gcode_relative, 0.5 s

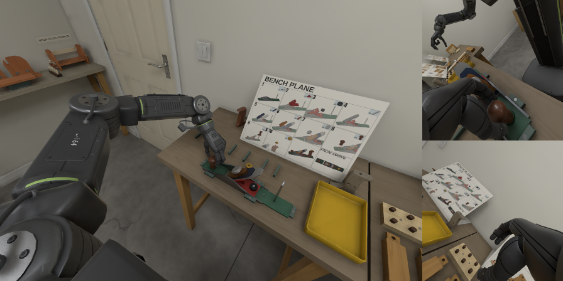R 432 -399 1041, 41 9 -91, 89 19 42, 52, tips 11 7 104, 18 72 105, 3 72 105, -8 31 50, -17 32 45. L 501 227 904, 0 0 -100, 35 94 0, 42, tips 13 -12 105, 20 -66 106, 5 -66 106, -8 -34 55, -18 -33 50. Base. Camera 127 38 1377, 65 35 -67, 47 -88 0

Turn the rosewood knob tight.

T1 G91 G1 X-0.3 Y0.4 Z0.3 A0.0 B0.0 C0.0 S51.7
T2 G91 G1 X-1.3 Y-0.1 Z0.0 A-0.3 B-0.3 C34.5 S41.5
